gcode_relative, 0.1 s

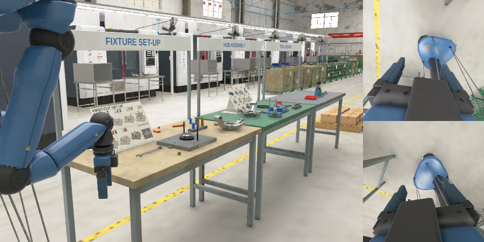R 234 -226 992, 0 0 -100, -82 -57 0, 94. L 235 226 991, 0 0 -100, 0 -100 0, 94. Base. Camera -529 -968 1432, 85 49 -20, 50 -87 -1

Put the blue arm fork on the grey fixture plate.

M100 (base) -0.1 -14.1 0.6
